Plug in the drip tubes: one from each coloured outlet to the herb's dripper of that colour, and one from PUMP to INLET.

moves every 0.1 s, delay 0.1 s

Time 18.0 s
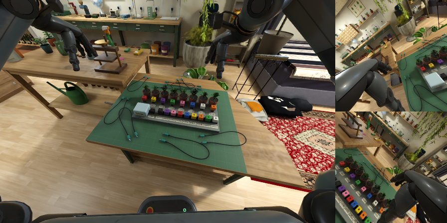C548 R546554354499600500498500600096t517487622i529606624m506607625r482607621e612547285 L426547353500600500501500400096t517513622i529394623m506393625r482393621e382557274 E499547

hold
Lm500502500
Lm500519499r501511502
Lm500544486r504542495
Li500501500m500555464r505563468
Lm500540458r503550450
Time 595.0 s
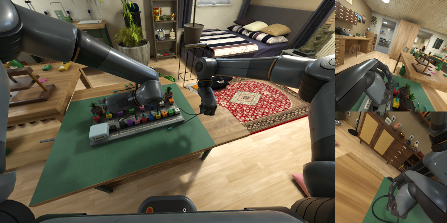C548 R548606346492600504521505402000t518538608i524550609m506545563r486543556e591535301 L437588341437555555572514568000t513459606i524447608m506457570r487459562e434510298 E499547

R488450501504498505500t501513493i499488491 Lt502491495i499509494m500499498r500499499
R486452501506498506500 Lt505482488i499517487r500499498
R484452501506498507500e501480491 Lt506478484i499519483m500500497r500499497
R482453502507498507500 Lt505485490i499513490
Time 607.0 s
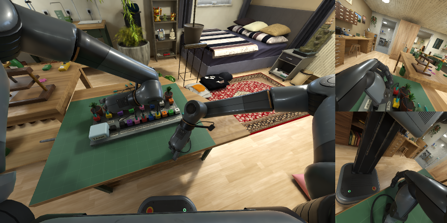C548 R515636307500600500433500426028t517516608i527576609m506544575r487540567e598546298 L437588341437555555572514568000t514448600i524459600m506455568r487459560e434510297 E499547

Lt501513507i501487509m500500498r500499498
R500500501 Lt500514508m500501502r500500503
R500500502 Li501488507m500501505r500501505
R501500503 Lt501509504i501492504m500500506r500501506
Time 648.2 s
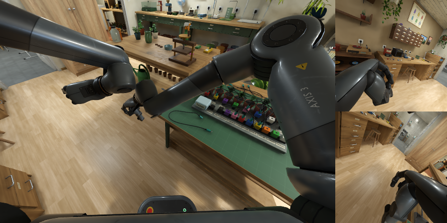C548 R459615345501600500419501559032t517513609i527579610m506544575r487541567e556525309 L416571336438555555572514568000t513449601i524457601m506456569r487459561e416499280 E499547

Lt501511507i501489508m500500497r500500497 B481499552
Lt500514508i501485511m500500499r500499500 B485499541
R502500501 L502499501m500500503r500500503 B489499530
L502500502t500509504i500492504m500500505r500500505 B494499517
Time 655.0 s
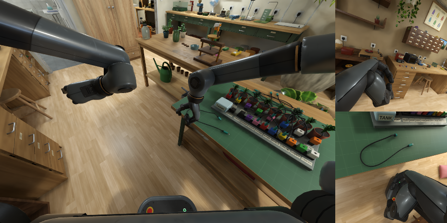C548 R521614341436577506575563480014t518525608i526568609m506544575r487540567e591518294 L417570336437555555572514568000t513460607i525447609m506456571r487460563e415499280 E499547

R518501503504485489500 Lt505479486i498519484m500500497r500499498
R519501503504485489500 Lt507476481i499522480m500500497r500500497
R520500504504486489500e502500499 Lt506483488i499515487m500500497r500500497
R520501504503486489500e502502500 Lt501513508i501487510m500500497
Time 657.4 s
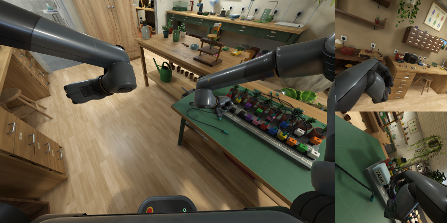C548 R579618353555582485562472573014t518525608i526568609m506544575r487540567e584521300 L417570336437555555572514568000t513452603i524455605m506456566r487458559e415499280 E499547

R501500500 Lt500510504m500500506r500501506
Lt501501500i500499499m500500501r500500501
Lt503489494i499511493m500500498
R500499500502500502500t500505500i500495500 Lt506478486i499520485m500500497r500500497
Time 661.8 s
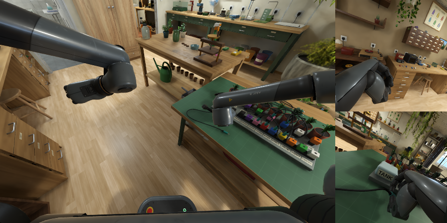C548 R579629355507595529580477555000t515536606i525556609m506544569r487540561e606528286 L417570336437555555572514568000t513452603i524454605m506455566r487458559e416499280 E499547

R515480504504514509500 Lt501507503i501493503m500501506r500501505
R517481505504515509500m500500497r500501497 Lt502496497i500505496m500500499r500500499
R517483504505515509500 Lt504483489i499516488m500500497r500500498
R516486504506514508500t505514494i499485490m500500497r500501498 Lt506476481i498522480r500500497
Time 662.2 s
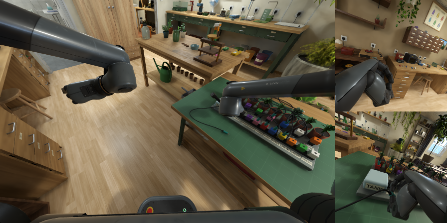C548 R586620357501594535593486535000t515536606i525556609m506544566r487541558e611527279 L417570336437555555572514568000t513456604i524451605m506456568r487459561e415499280 E499547

R516489504507514508500 Lt505482487i499516486m500500497r500499497
R517490504507515507500 Lt500512508i501488509m500500497r500499497
R517491504507515507500m500501499r500501499 Lt500514509m500501500r500500501
R516492505508515507500 Lm500501504r500501504
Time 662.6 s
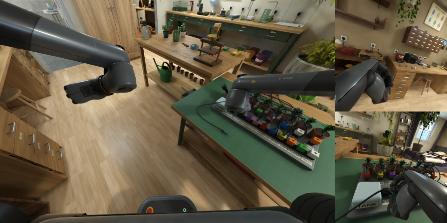C548 R593615359499589545599494513000t515536606i525556609m506544564r487542557e613527275 L417570336437555555572514568000t512453603i524453605m506456565r487458558e415499280 E499547

R516492505508515506500 Lt500507503i500494503m500500506r500501506
R516492504508515505500 Lt502494496i499506495m500499500r500499500
R516493504509514505500 Lt505481488i499517486r500499498
R516494504510515505500e500499499 Lt507475481i498522480m500500497
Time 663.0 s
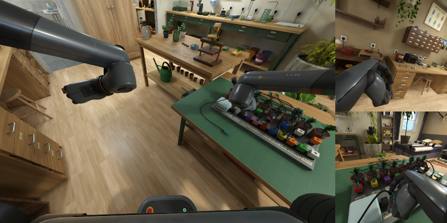C548 R601612361503583556599503490000t515536606i525556609m506545563r486543556e615528274 L417570336437555555572514568000t513455604i524452605m506456568r487458561e415499280 E499547

R516494505509515504500t505515493 Lt506482488i499516487m500500497r500499497
R516494505509515503500 Lt501513508i501488510m500500497
R516496505510515503500 Lt500514508i501485511m500501501r500501501
R516497505511514502500 Lt500513507i501487508m500501505r500502505
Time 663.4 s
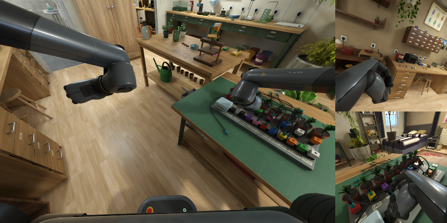C548 R608609364513574566594512469000t515537606i525557609m506545563r486543556e614528274 L417570336437555555572514568000t513452603i524455605m506456565r487458558e415499280 E499547

R516499505510514501500 Li501491504m500501507r500502506
R515502504510515501500 Lt501501500i500500499m500499500r500500499
R515504505510515500500 Lt502489494i499510493m500499498r500499498
R516505505510515499500 Lt506479486i499519485m500500497
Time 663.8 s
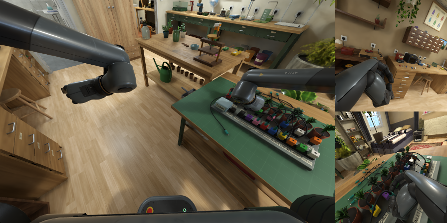C548 R616610366527564572585519451000t515537606i525557609m506545563r486543556e613530278 L417570336437555555572514568000t513457605i524450606m506456569r487459561e415499280 E499547

R515505505510514499500 Lt507477484i499520483m500500497r500499497
R512505503508511499500 Lt505485490i499513490m500500497
R508504502505508499500 Lt500513508i501487510m500500497
Li501486510m500501502r500501502
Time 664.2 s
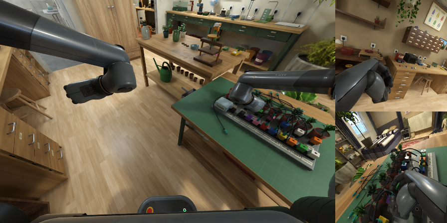C548 R621611368540555573576525440000t515537606i525557609m506545563r486543556e610533283 L417570336437555555572514568000t513449600i524458602m506455565r487458558e415499280 E499547

R501500501501501500500 Lm500501505r500501505
R500499500 Lt500508503m500500507r500501506
Lt501502500i500499500m500500502r500500501
Lt502490494i499510493r500500499
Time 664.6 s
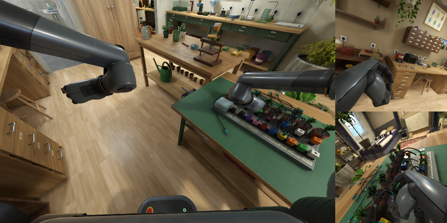C548 R622611368541554573575525439000t515537606i525557609m506545563r486542556e610533283 L417570336437555555572514568000t513460606i525447609m506456571r487459563e415499280 E499547

R501500501 Lt506479487i499519485m500500497r500500498
R506504509504502502500 Lt507475482i499522481m500500497r500500497
R510508517508504503500 Lt506482488i499515487m500500497
R508509514506503502500 Lt500513507i501487509m500500497r500499497
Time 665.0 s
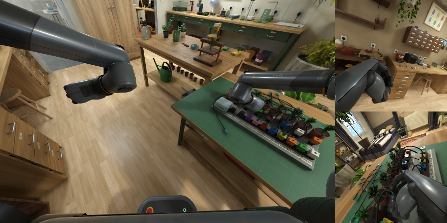C548 R624613372542551575573530439000t515537606i525557609m506545563r486543556e609535285 L417570336437555555572514568000t513447599i523461599m506456568r487459560e415499280 E499547

R503507506 Lt500514508m500501501r500500502
R500505500 Lm500501504r500501504
R500505499 Lt501507503i501494503m500500505r500501505
R500506500 Lt501500500i500500499m500499498r500499498
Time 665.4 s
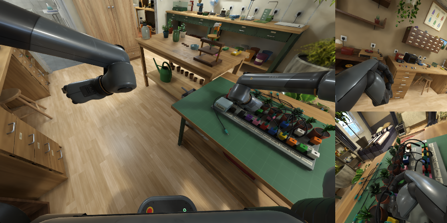C548 R625616373542549576572532439000t515537606i525557609m506545563r486543556e609537287 L417570336437555555572514568000t513459606i524447608m506457570r487459563e415499280 E499547

R500507500 Lt502489494i499510493m500500497r500500497
R500506500 Lt505480487i498518486m500500497r500500497
R500505500 Lt507478483i499520483m500500497r500499498
R500505499 Lt506486490i499513490m500500497r500499497
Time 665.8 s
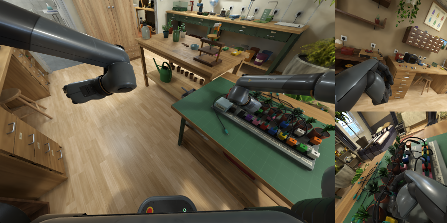C548 R625617374543549576572532439000t515537606i525556609m506545563r486543556e608538288 L417570336437555555572514568000t513447599i524460599m506456567r487459559e416499280 E499547

R500505500 Lt501513508i501487510m500500499r500499499
Lt500514509i501485510m500500503r500501503
Lm500500506r500501506
Lt500510504m500500507r500501506
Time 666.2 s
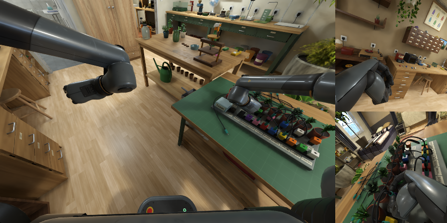C548 R625618374543549576572532439000t515537606i525556609m506545563r486543556e608538288 L417570336437555555572514568000t513457606i524449607m506456568r487459561e416499280 E499547

R501505500t506519490i499480486 Lt501501500i500499500m500500502r500500502
R501507500t507525484i498475480e498499502 Lt503486491i499513491m500500499r500500499
R500508500 Lt506476484i498522483m500500497r500500497
R501507499 Lt507477483i499521482m500500497
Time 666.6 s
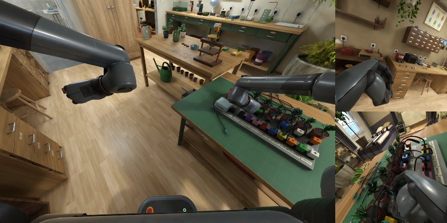C548 R625619374542549576573532439000t513537605i525555608m506545563r486543556e608538289 L417571336437555555572514568000t513452602i524454603m506456570r487459562e416499280 E499547

Rt509525485 Lt505487491i499512490m500500497r500500497
Lt500513508i501486510r500499498
Lt500514508i501485510m500501502r500500502
L502500502i501487508m500501504r500501504
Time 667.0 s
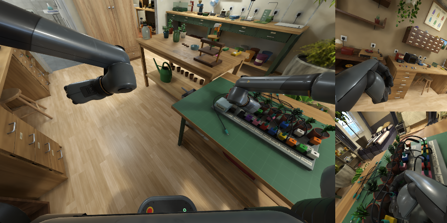C548 R625618374542549576572532439000t512538605i525554608m506545563r486543556e608538289 L417571336438555555572514568000t512453603i524454605m506456568r487459560e416499280 E499547

Lt501508503i501493503m500500505r500501505
R503507498 Lt501500500i500501499m500500498r500499498
R503509498 Lt503486492i499513491m500500497r500499498
R503511497 Lt506476484i498521483m500500497r500500497
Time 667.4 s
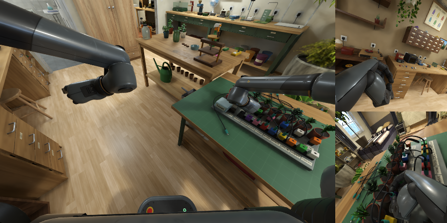C548 R625619374542549576573532439000t512538605i525554608m506545563r486543556e608538289 L417571336438555555572514568000t514457605i524450606m506456569r487459561e416499281 E499547

R503513497 Lt507477482i499520482m500500497r500500497
R503515497 Lt505486491i499511491m500500497
R503517497 Lt500514508i501486510m500500499r500499499
R503518497 Li501485511m500501503r500500503
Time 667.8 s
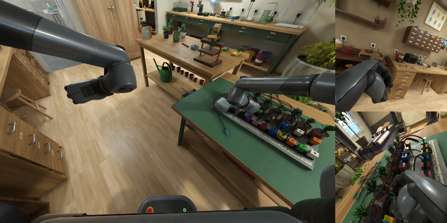C548 R625619374543548577573532439000t510538604i524553607m506545563r486543556e608538289 L417571336438555555572514568000t513448600i524458601m506456566r487459559e417499281 E499547

Lt500513507i501487508m500501506r500501505
Lt501503501i500497501
R502517497 L503500502t501500500i500501499m500499498r500499498
Lt503487492i499512491m500500497r500499498
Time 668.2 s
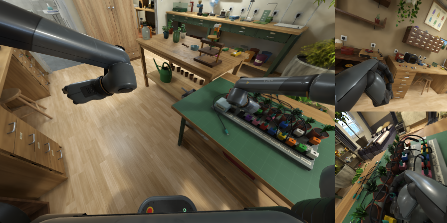C548 R625619374543548577573532439000t509538604i524552607m506545563r486543556e608538289 L417571336438555555572514568000t513458606i524449607m506456571r487459562e417499281 E499547

R502515497 Lt506479485i499518484m500500497r500500497
R502509498 Lt506480485i499517484m500500497r500499497
R502505498 Lt504489493i499509493m500500497
R502504499 Lt500514508i501486510m500500498
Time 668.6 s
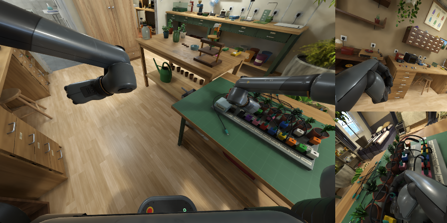C548 R625619373542549576572532439000t509538605i524552607m506545563r486543556e608538288 L417571336438555555572514568000t513448599i524460598m506456567r487458558e416499280 E499547

R502504499500500500500 L501499501m500500502r500501503
Lt500513507i501487508m500500505r500502505
Lt501504502i500496502m500500501r500500501
Lt501499500
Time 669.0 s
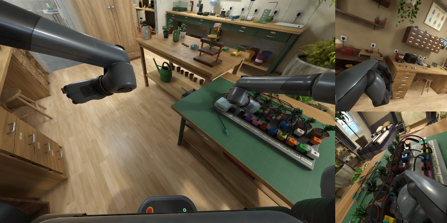C548 R625619373542549576572533439000t509538605i524552607m506545563r486543556e608538288 L417570336437555555572514568000t513460607i525446608m506456569r487459562e416499280 E499547

R502503499 Lt504486492i499513491r500500499
Lt506478485i498520485r500500499
R501502499t513526485i498478483 Lt507477483i499520483m500500498r500500498
Lt506485490i499513490m500500497
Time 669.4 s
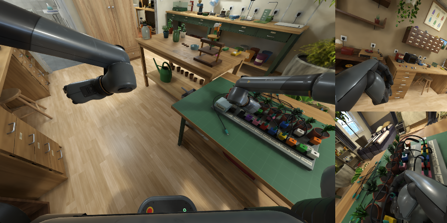C548 R625619373542549576572532439000t509538605i524552607m506545563r486543556e608538288 L417570336437555555572514568000t514447599i524460599m506456567r487458559e416499280 E499547

Lt501514508i501486509m500500499
Rt514527484i498477481 Lt500515509m500501503r500501503
R502503500 Lm500501506r500501505
Lt501504501i500497501m500500504r500501503
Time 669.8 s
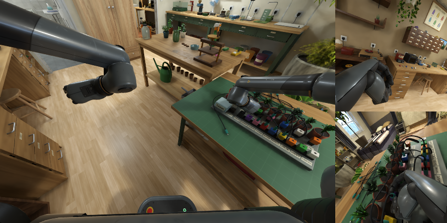C548 R625619373542549576572533439000t508539605i524552608m506545563r486543556e608538288 L417571336437555555572514568000t512457606i524449607m506457569r487459561e416499280 E499547

Rt514525485i499479482 Lt501500499i500499500m500500498r500499498
Rt513521489i499482486m500500499r500501499 Lt503487492i499511492m500500497r500499498
R503503499t512517492i499485489 Lt506479485i499518485m500500497r500499498
R504503499t511514495i499488493 Li499518485m500500497r500499497
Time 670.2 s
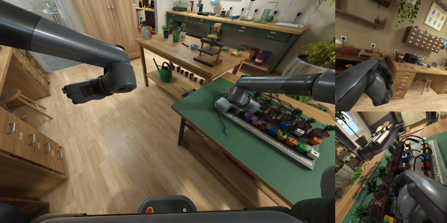C548 R625619373542549576572533439000t508538606i524552608m506545563r486543556e608538288 L417571336437555555572514568000t513452602i524454603m506456567r487458560e416499280 E499547

R505503500t510511496i499491494 Lt504489493i499510493m500500497
Rt510510497i500492495 Lt500514508i501486510m500499498
R506504501t509509497i499493495m500500501r500500501 Li501485510m500500503r500501503
Ri499493495 Lt500513507m500500506r500502506
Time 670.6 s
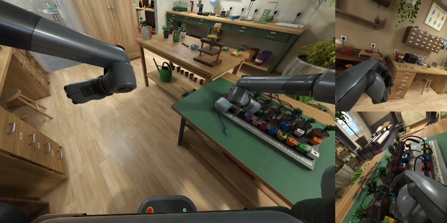C548 R626619373542549576572532439000t511536607i525554610m506545563r486543556e608538288 L417571336438555555572514568000t512453603i524453605m506456565r487458558e416499280 E499547

Rt507509497 Lt501504502i500496502m500500503r500501503
Ri500493495 Lt502493496i499507495
Ri499493496 Lt505481488i499518487m500500498r500499498
Rt505509497 Lt507477483i499521482m500500497r500499497
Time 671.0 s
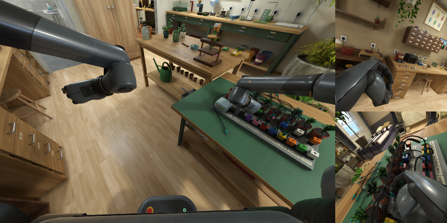C548 R626619373542549576572532439000t513535607i525555609m506545563r486543556e608538288 L417571336437555555572514568000t513455604i524452605m506456568r487459561e416499280 E499547

Lt505484489i499514489m500500497
Rt505513495i499489493m500500501r500499501 Lt501512508i501488509m500500497r500499497
Rt507522489i499481487m500499502r500499502 Lt500514508i501485510m500501501r500500501
Rt509530481i498474478 Lt500513507m500501505r500501504
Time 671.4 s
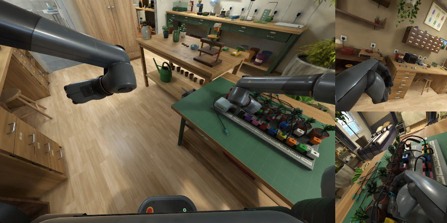C548 R626619373542549576572532439000t513536607i525555609m506545564r486543557e608538288 L417571336437555555572514568000t513452603i524454605m506456565r487458558e416499280 E499547

R502503500t509530480i498474477m500499500r500499500 Lt501504502i500496502r500502505
R503504500m500501499r500500499 Lt501501500i500500499m500499500r500501500
R503507499t512529482i498476479 Lt503487493i499512492r500500499
R504510497m500501499 Lt505479485i498519484r500499498
